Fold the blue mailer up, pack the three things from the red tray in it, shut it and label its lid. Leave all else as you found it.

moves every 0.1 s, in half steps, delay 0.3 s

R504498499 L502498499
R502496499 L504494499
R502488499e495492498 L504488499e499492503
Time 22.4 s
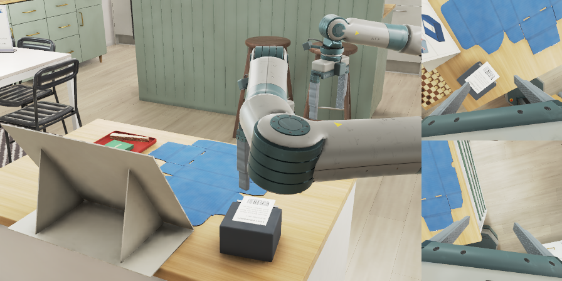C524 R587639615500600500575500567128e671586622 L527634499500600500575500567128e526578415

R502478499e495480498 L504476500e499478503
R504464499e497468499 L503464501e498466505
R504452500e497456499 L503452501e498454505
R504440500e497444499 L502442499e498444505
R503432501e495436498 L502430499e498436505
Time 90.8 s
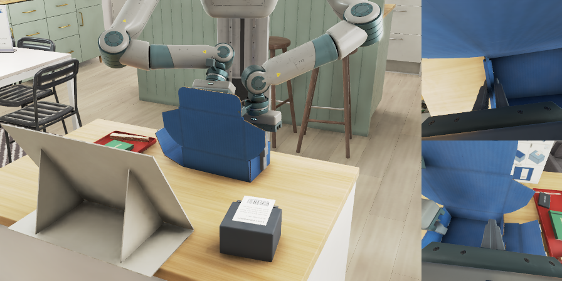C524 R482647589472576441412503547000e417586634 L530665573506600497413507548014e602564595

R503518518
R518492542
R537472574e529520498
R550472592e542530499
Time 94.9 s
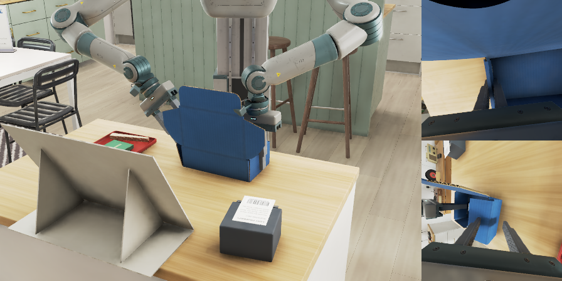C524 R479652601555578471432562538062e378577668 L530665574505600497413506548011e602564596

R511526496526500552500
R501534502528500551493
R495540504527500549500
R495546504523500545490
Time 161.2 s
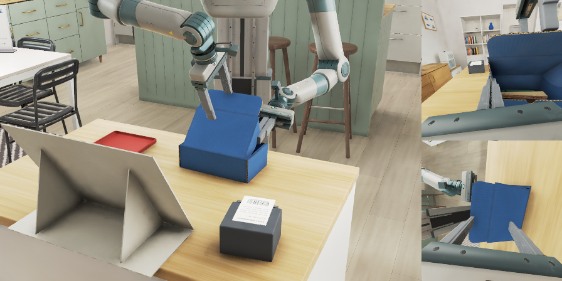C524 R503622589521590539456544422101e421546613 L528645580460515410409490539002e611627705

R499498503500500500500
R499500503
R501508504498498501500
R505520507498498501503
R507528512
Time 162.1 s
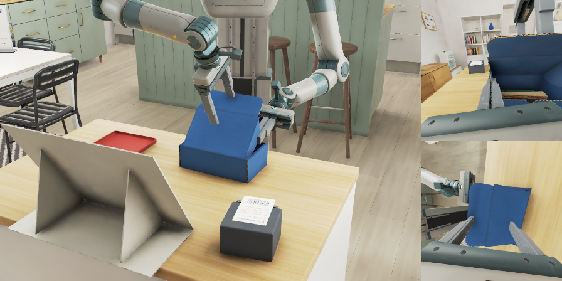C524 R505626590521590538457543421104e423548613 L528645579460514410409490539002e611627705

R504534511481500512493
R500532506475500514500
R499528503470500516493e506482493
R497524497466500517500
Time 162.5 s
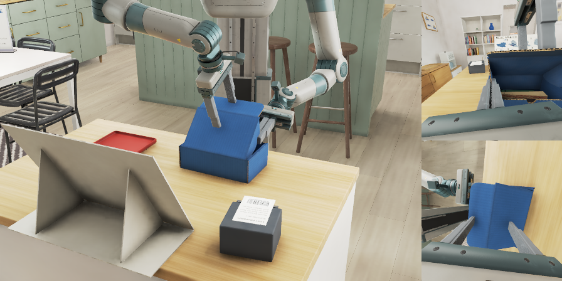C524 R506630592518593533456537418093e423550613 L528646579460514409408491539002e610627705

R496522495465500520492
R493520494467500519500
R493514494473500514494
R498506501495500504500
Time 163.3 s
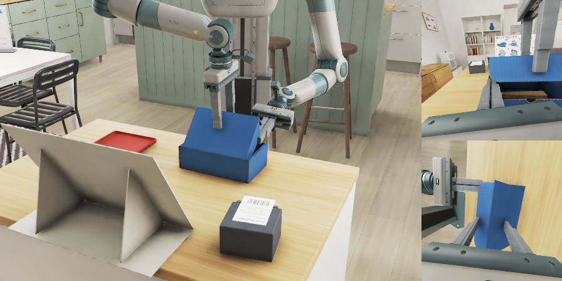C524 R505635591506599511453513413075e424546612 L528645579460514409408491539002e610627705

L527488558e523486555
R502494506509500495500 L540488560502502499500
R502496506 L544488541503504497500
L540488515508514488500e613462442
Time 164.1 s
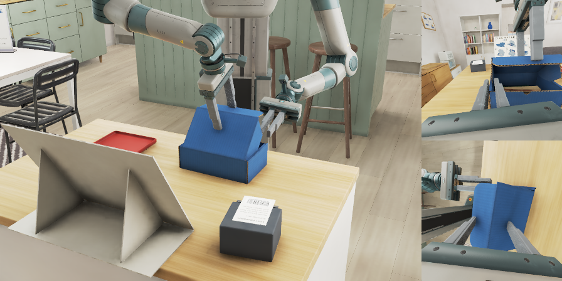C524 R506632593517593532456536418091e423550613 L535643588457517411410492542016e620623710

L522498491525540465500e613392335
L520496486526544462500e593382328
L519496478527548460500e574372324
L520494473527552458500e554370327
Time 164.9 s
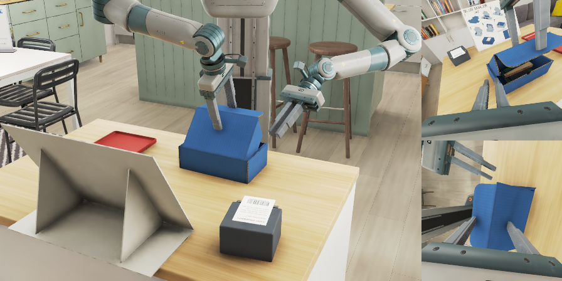C524 R506632592517593532456536418091e423550613 L542642582440557444436506576016e656594662

L482492464520572452500e422470369
L469496463518586446500e387472350
L455502466515602443517
L447510473510614441500
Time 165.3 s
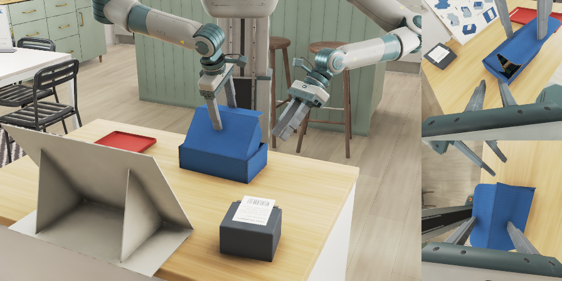C524 R506632592517593532456536418091e423550613 L543642575444579474468509594035e653580636

L445518485506608448517
L450524498503584463500
L462530506500552477500
L474534510
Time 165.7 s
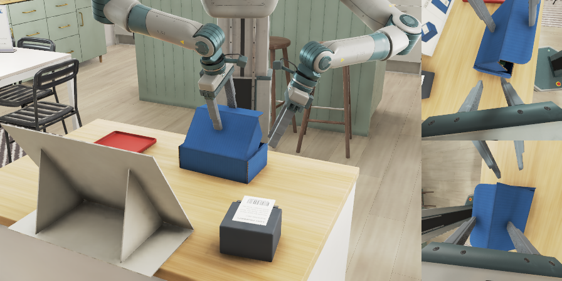C524 R506632592517593532456536418091e423550613 L536644570465594506526504596069e631575613

L485538510498510494500
L490538508
L493532505
L495520504
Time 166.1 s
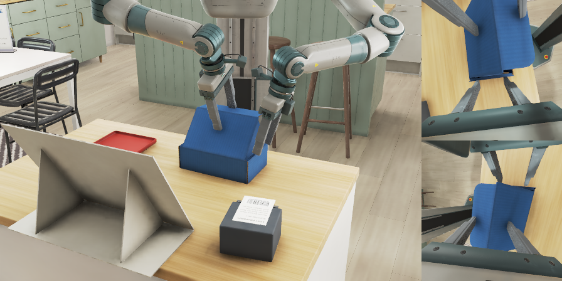C524 R506632592518593532456536418091e423550613 L531649571477596513547500588069e620575606

L497516503500500500503
L497516503500500500503
L499516503500500500503
hold
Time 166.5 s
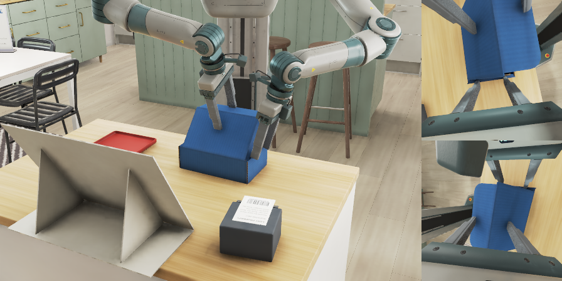C524 R506632593517593532456536418091e423550613 L530652571477597512548500588068e618576607

hold
hold
hold
R496506501493500505500
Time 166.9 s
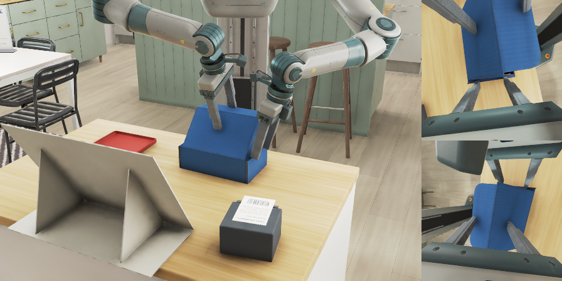C524 R506632593517593532456536418091e423550613 L530652571476596513548500588069e618577607

R494514502486500508500
R494520502475500514500
R494522500470500516494e509476490
R495520498465500520500e513474489
R497520497463500521490
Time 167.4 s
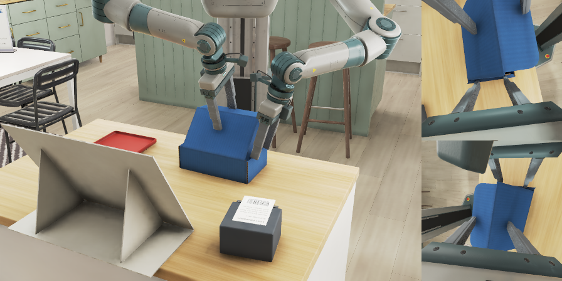C524 R506634593514595526455530416091e423549613 L530652571476596513548500588069e618577607

R495518493463500521500
R495518493465498520491
R494516489466498517500
R494516489466500517490
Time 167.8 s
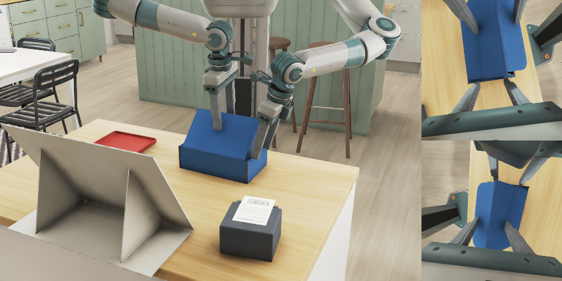C524 R505637593505599510452511413077e424546612 L530652571476596513548500588069e618577607

R493520494465500520489
R497526499463500521493
R500530504465500520496
R503532507467500519503
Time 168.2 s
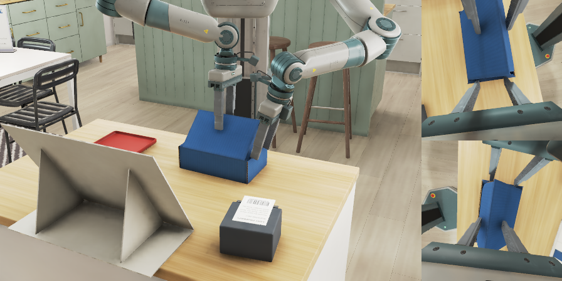C524 R505639591496600491453490412058e428545610 L530652571476596513548500588069e618577607

R504530509472500515500
R504528511
R506520515506500498500e503508501
R507514519530500484511
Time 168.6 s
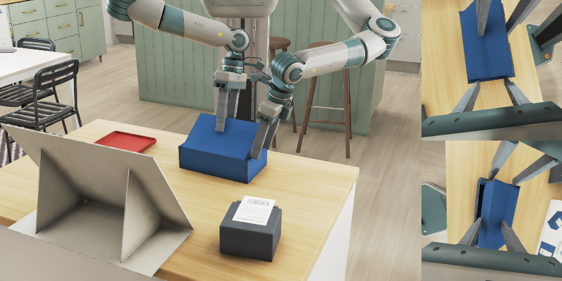C524 R505644592484594471455467417057e437549608 L530652571476596513548500588070e618577607

R507510519543500477500
R505512513545500477500
R505520513537500479500
R504518509532500482500
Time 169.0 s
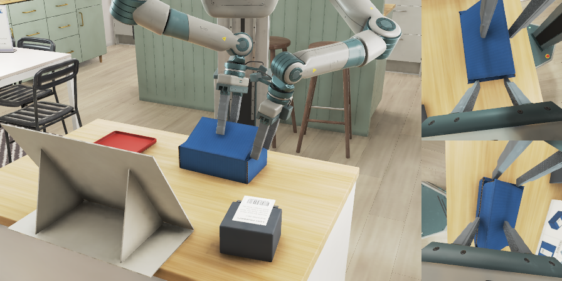C524 R506646594488597477454474415069e436549609 L530652571476596513548500588070e618577607

R503518507524500484500
R502520506521500488500
R501520504517500489500
R501518502514500492500
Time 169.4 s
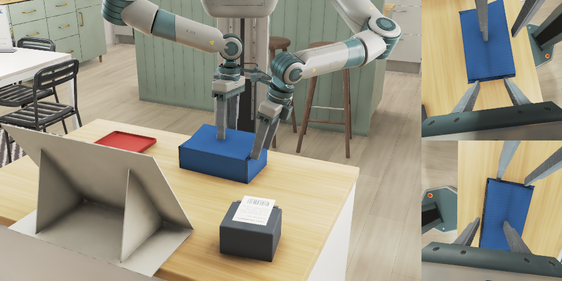C524 R507648595496600494453493412069e432550611 L530652571476596513548500588070e618577607

R501512502511500494500
hold
hold
hold
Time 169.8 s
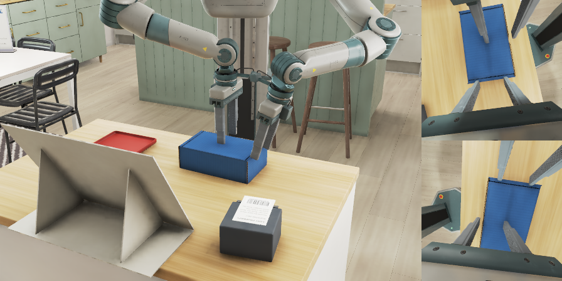C524 R507651596502600503453504412068e429553612 L530652571476596513548500588070e618577607

hold
R489476500 L500486494497498497500
R475450497 L500456478491496499500
R437426486498500501500e441442508 L501426440468488501500
R400418480496500501475e415432519 L499406402445482506484
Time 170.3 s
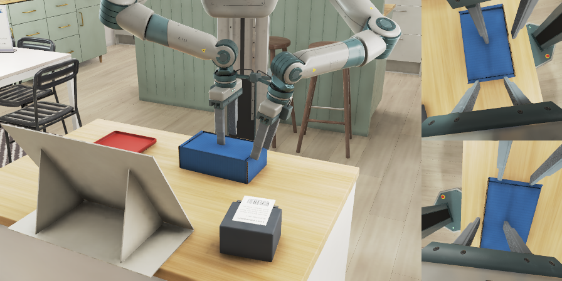C524 R507651596502600504453505412068e429553612 L530652571476596513548500588070e618577607

R375430475495500504500e402432529 L498418370427476511500
R369448475495500504460 L495440348419474512478
R382468477495500504473 L490470333417472512500
R402482479497500503474 L488490327417472512486
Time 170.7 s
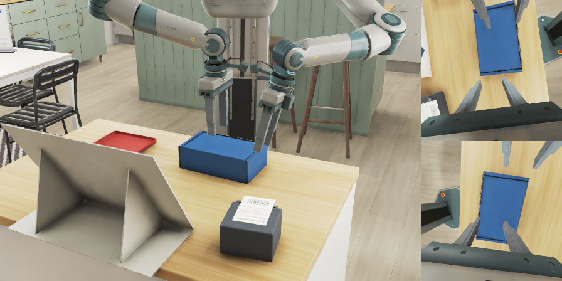C524 R498641593502600503452503412051e421547613 L530642561475597494543516589055e621573606

R437492486 L486508334420474514500
L486518351425478511500
R489498500 L488524378439482508500
L490524405455486506500
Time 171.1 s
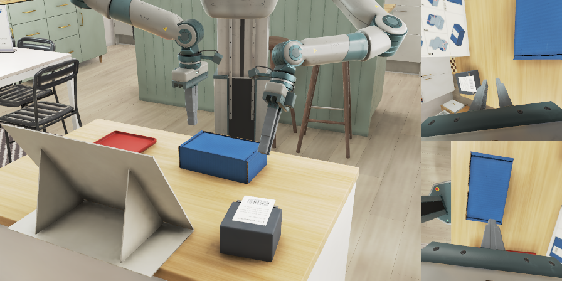C524 R478636589500600500453500412000e405539620 L529637531474580446526559576024e621578609

L494516440472492504500
hold
hold
hold
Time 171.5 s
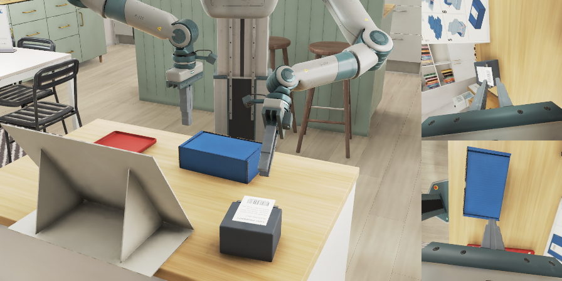C524 R477636588500600500453500412000e404539621 L527640515476563426518578560024e615586612

L501500502
hold
hold
hold
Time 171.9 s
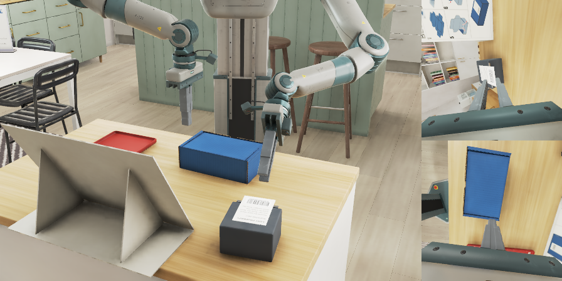C524 R477636588500600500453500412000e404539621 L527641513476559423517581557024e612589613

L498514494482500505500
L496526484465502509500
L491538476454502513500e457594572
L488534468450502515500e429610589
L487532466452502514500e405610592
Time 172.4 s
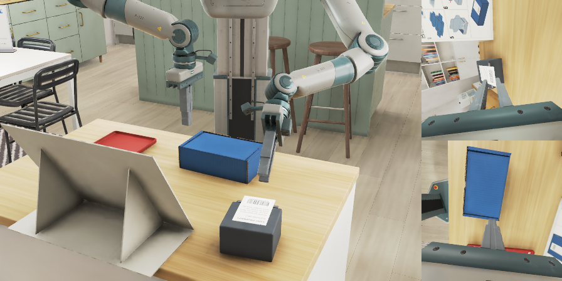C524 R477636588500600500453500412000e404539621 L527641512476558422516582555024e612590613

L488528464459500511500e389594581
L490526468469500508500e384574566
L491522476481500505500e402546541
L492518484e431524520
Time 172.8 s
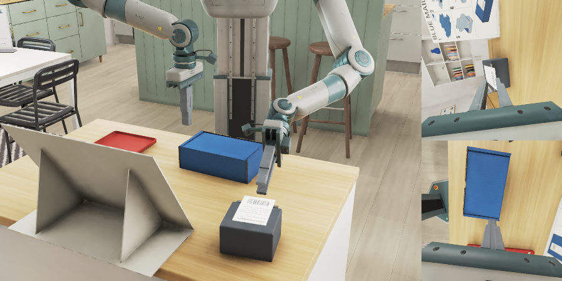C524 R477636588500600500453500412000e404539621 L525647506472532410509595531024e600608628

L495512493
L499502496498500501476
hold
hold
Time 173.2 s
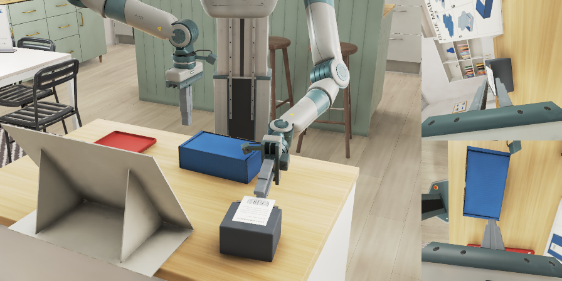C524 R477636588500600500453500412000e404539621 L523651502471521407506598520024e589614633

hold
hold
hold
L501504504
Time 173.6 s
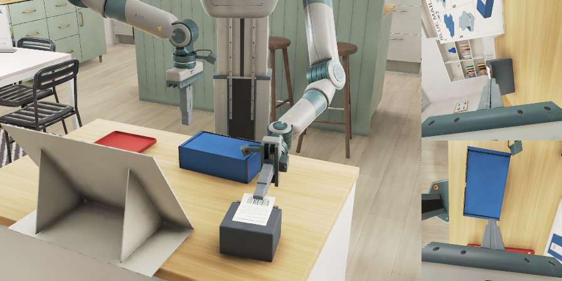C524 R477635589500600500453500412000e404539621 L523650501470520407506598519000e588614633

L501498504
L503486507
L505470513
L509452522
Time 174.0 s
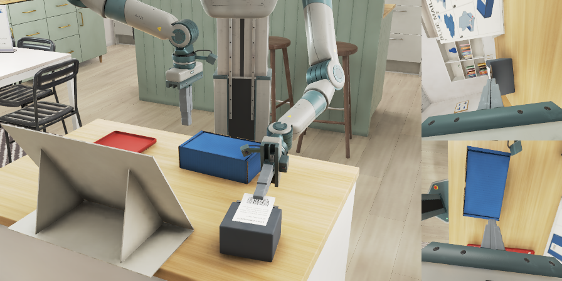C524 R477636588500600500453500412000e404539621 L523650501470519407506598519000e588614633

L511436534
L513428546
L513438568
L511454592
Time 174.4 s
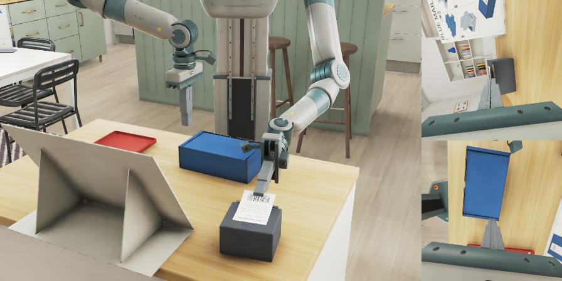C524 R477636588500600500453500412000e404539621 L523647502471521407506598520000e593613633

L504468623500504500500
L495476645499508498500
L484480660498510501500
L477486665498512501500e552522581
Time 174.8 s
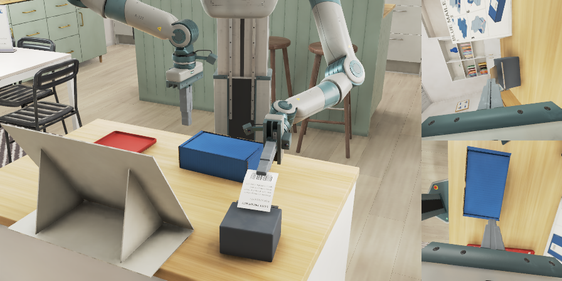C524 R477636588500600500453500412000e404539621 L525637511471521407506598520000e605612635

L469492666498512501500
L464496664498512501500
L458502664498512501500
L454506661498512501500
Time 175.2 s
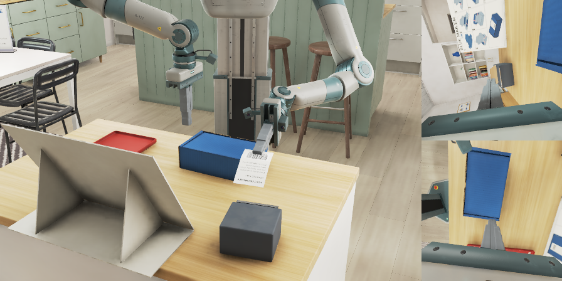C524 R477636588500600500453500412000e404539621 L523634538466521408507598520000e617616650

L450510660498512501500e503526587
L448516657498512501500
L445522647500512500500
L444526635
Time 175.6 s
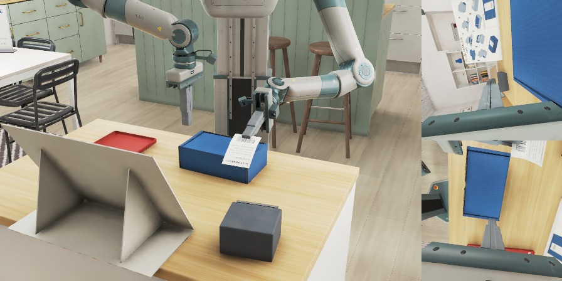C524 R477636588500600500453500412000e404539621 L518634560461521410509598519000e619620661

L448528612500506500500
L458532587
L473536557
L489542534
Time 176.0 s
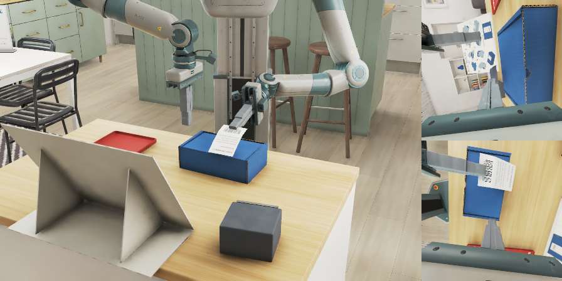C524 R477636588500600500453500412000e404539621 L510638583456521413510598519000e618623674

L498542518
L504536511
hold
L502510506
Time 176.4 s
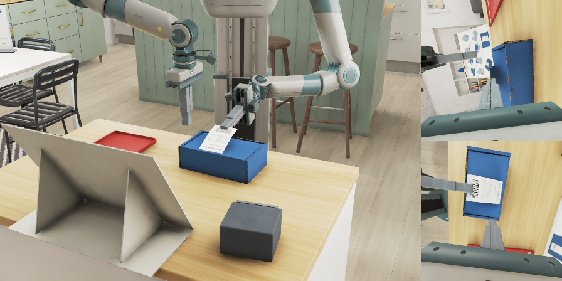C524 R477636588500600500453500412000e404539621 L504643594455521413510598518000e614626684

hold
hold
hold
hold
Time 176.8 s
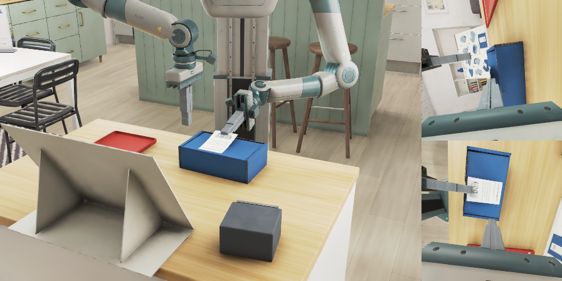C524 R477636588500600500453500412000e404539621 L505648595454521413510598518000e614627686

hold
hold
L502500499
hold
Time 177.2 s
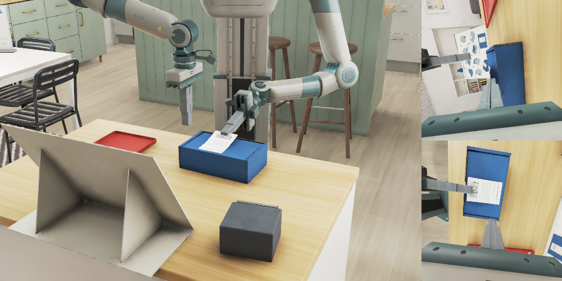C524 R477636588500600500453500412000e404539621 L505648595454521413510598518000e614627686

hold
L501498502
hold
hold
R504498499
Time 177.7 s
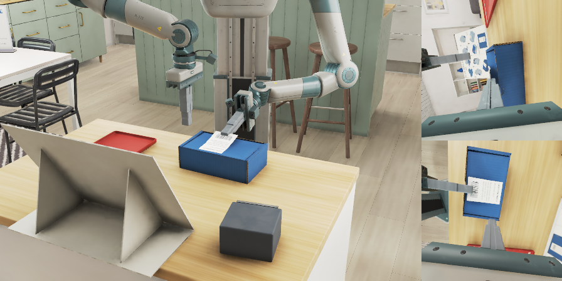C524 R477636588500600500453500412000e404539621 L505648595454521413510598518000e614627686

R529504480
R558512461
R584532445
R592550439
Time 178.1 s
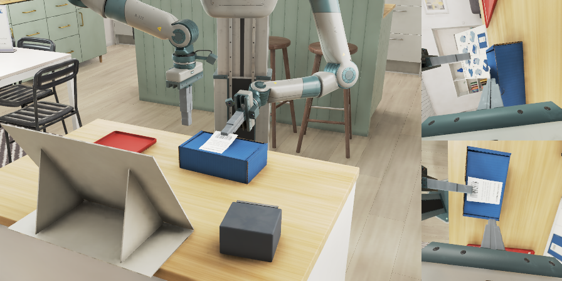C524 R477636588500600500453500412000e404539621 L505648595454521413510598518000e614627686

R580566450497498499500e590548468
R557572465
R532562482
R514548492497500499500
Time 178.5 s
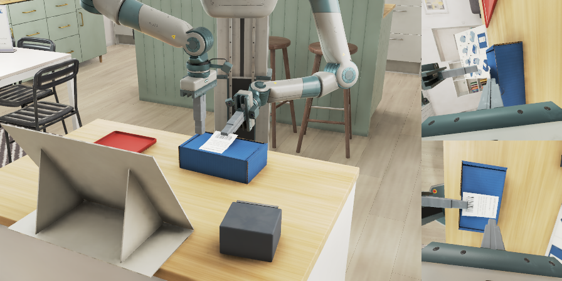C524 R489641580500600501453501412000e416543615 L505648595455521413510598518000e614627686

R504528499 L499494503
L501492504500500500513
L506490511e509498495
L510494522
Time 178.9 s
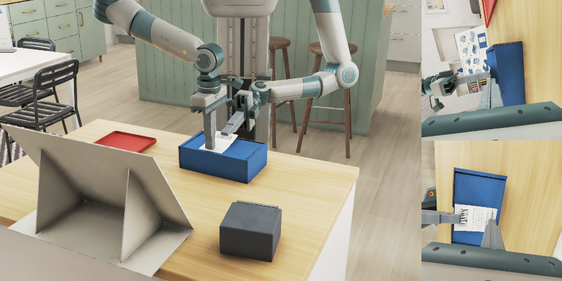C524 R494651576500600500453500412000e425550613 L505648595454521413510598518000e614626686

L523498545
L533506564
L532526563
R502506506 L523546545
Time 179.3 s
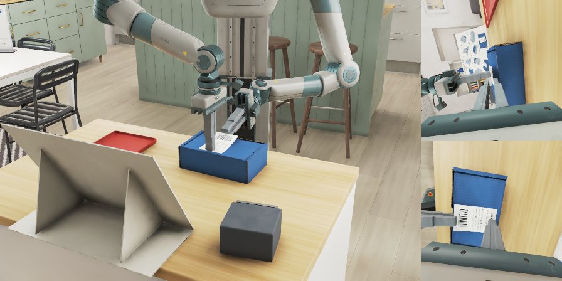C524 R494651576500600500453500412000e425551613 L506647598454521414510598519013e616626687

R510508522 L508558516
R521508543 L495544487
R532508561 L490528480
R535510570
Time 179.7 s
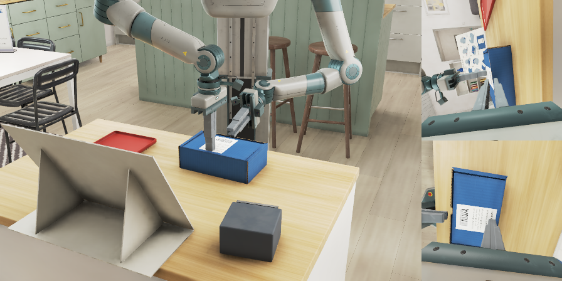C524 R495651576500600499453499412000e425551613 L510651605454521413510598518013e619625694

R538510578e510510498
R537510576
R538510578
R537506576
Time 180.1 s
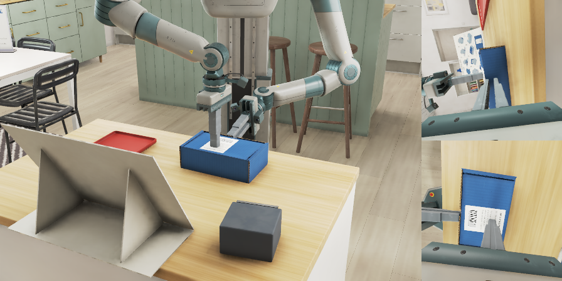C524 R499651585499600498453498412000e426552613 L509656604454520413510598518014e617626694

R524484562
R504454545 L499500498
R473418536 L512492515504500499500
R443392537e428426513 L531476537506500498500e540480510
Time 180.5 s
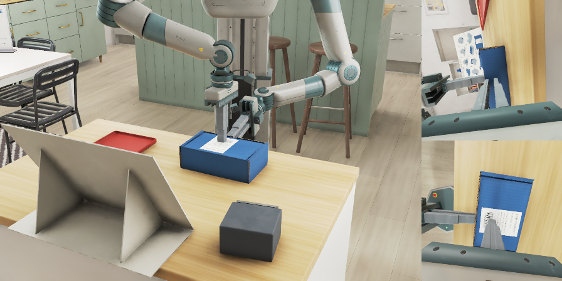C524 R504652595499600499453499412000e428553612 L509656603454520413510598518014e617626694

R419390550e407420525 L560454552509500495500
R404394558502500499518 L586434553512500493507
R399410562 L598422538514500492500
R401424559503500501534 L597420523514500492520
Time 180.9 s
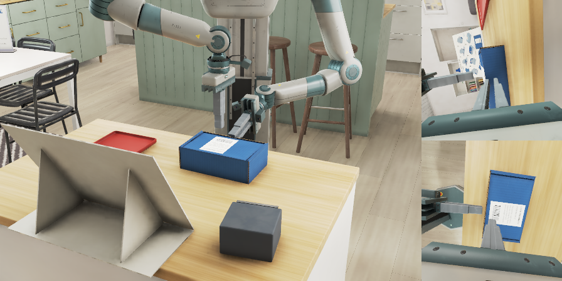C524 R500640600500600499453499412000e422547613 L512654606455523414510597520013e619625695

R413442552 L583430509511500494500
R428458542 L565442503509500495500
R453474529 L541462501
L522478502
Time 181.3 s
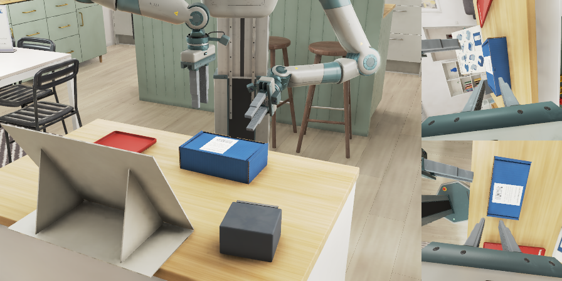C524 R485626609501600499453500412040e406536619 L526643612455531416514595527040e635617695

R490494508500500500500
hold
hold
R501498502
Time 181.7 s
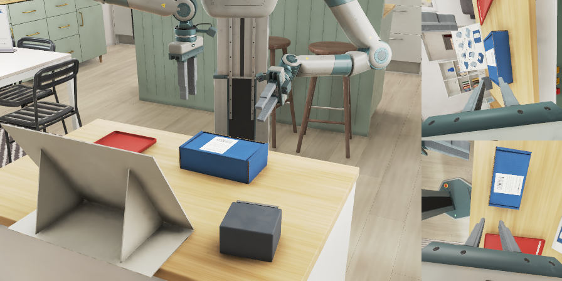C524 R477622613500600500453500412040e396532625 L533637612456534417516594530040e644611693

hold
hold
hold
R503498501
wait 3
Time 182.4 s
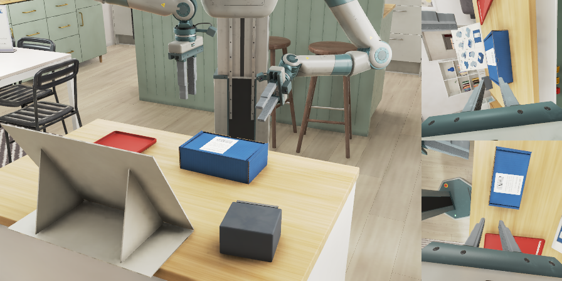C524 R477622613500600500453500412040e396532625 L533637612456534417516594530040e644611693

hold
hold
hold
hold
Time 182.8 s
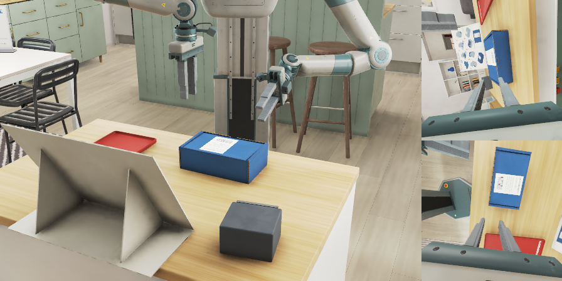C524 R478622613500600500453500412040e397532625 L533637612456534417516594530040e644611693

hold
hold
hold
hold
